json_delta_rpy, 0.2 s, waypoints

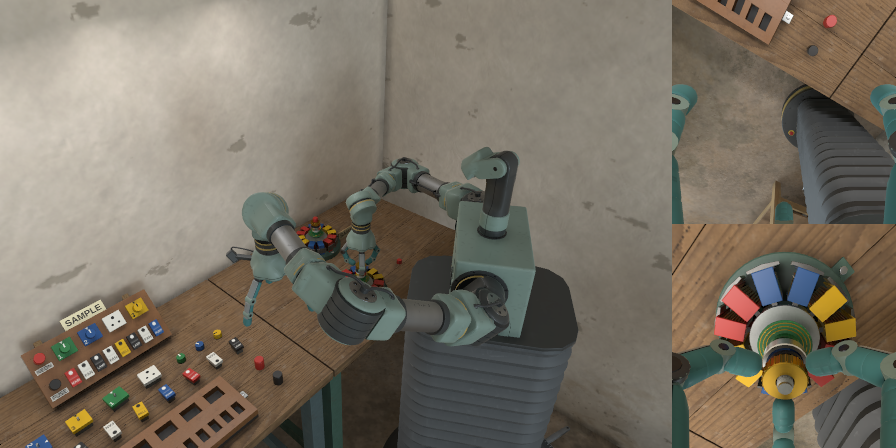R 388 -229 115, 0 0 -100, -97 26 0, 38, tips 0 -27 132, 24 13 133, -24 13 132. L 489 262 380, 0 0 -100, 50 -86 0, 142, tips 0 82 147, 71 -41 147, -71 -41 147. Base. Camera 144 1078 1159, 20 -81 -55, -97 -23 -2

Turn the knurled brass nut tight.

{"right": {"position": {"x": -0.3, "y": -0.3, "z": -0.2}, "rotation": {"roll": 0.0, "pitch": 0.0, "yaw": 42.0}, "thumb": {"thumb_x": 0.0, "thumb_y": 0.7, "thumb_z": -0.6}, "index": {"index_x": -0.1, "index_y": 0.0, "index_z": 0.1}, "middle": {"middle_x": -0.2, "middle_y": 0.2, "middle_z": 0.1}}, "left": {"position": {"x": 0.0, "y": -0.1, "z": 0.1}}, "base": {"forward": -0.1, "left": 0.0, "turn_left": 0.0}}
